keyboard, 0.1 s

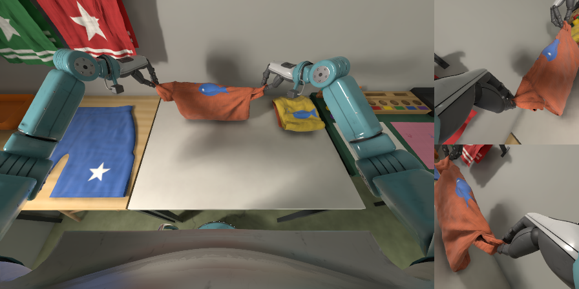R 189 357 505, -21 92 33, -49 -39 78, 0, tips 16 37 125, 22 51 126, 7 51 126. L -239 334 494, 21 92 33, -49 39 -78, 0, tips 15 -37 125, 21 -51 126, 4 -48 125. Base. Head 0 57. Camera 1345, 0 84 54, 100 0 0

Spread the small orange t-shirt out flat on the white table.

R> f5 s6 l1 L> a1 f6 s7
